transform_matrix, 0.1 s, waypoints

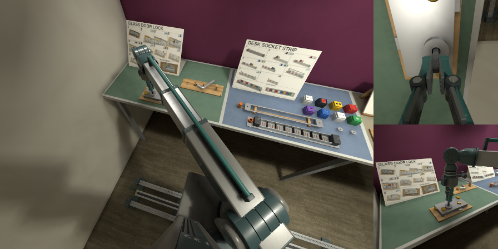R 581 590 977, 0 0 -100, -100 1 0, 7. Camera 19 189 1642, 48 14 -86, 29 -96 0
matrix: -0.007 -1.000 -0.002 0.581 -1.000 0.007 -0.002 0.590 0.002 0.002 -1.000 0.977; gripper: 0.007

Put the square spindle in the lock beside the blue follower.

matrix: 0.001 -1.000 -0.001 0.581 -1.000 -0.001 -0.002 0.590 0.002 0.001 -1.000 0.955; gripper: 0.000
